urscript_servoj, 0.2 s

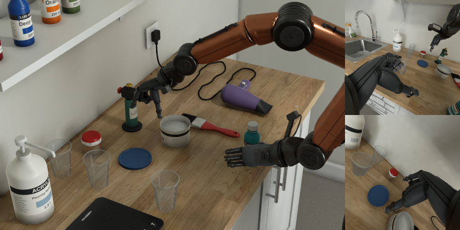R joints 12 53 -32 63 5 17 17, 634 -507 190, 15 5 -99, 70 -71 7, 56, tips 13 -7 104, 13 86 105, 5 36 62, -8 34 55. L joints -42 54 -12 117 164 40 -113, 448 -207 213, -2 -82 -57, -100 2 1, 72, tips 13 3 105, 18 -82 105, 3 -81 105, -11 -82 102. Torso joints 280. Camera 918 877 1085, -21 -81 -54, -96 27 -2
servoj([0.2035, 0.9195, -0.5587, 1.1057, 0.0882, 0.2936, 0.3033]) # right
rq_move(78) # right
set_thumb([0.013, -0.007, 0.104]) # right
set_index([0.013, 0.086, 0.105]) # right
set_middle([0.005, 0.036, 0.062]) # right
set_ring([-0.008, 0.034, 0.055]) # right
servoj([-0.7247, 0.9359, -0.2172, 2.0372, 2.8672, 0.7012, -1.9794]) # left
rq_move(26) # left
set_thumb([0.013, 0.003, 0.105]) # left
set_index([0.018, -0.082, 0.105]) # left
set_middle([0.003, -0.081, 0.105]) # left
set_ring([-0.011, -0.082, 0.102]) # left
set_torso([0.280])

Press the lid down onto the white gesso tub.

servoj([0.2741, 1.0461, -0.5407, 0.8513, 0.1007, 0.4062, 0.3139]) # right
set_index([0.012, 0.086, 0.104]) # right
set_middle([0.005, 0.037, 0.062]) # right
set_ring([-0.008, 0.034, 0.056]) # right
servoj([-0.7239, 0.9351, -0.2167, 2.0376, 2.8653, 0.7010, -1.9786]) # left
rq_move(24) # left
set_thumb([0.013, 0.004, 0.105]) # left
set_middle([0.003, -0.082, 0.105]) # left
set_ring([-0.011, -0.081, 0.102]) # left
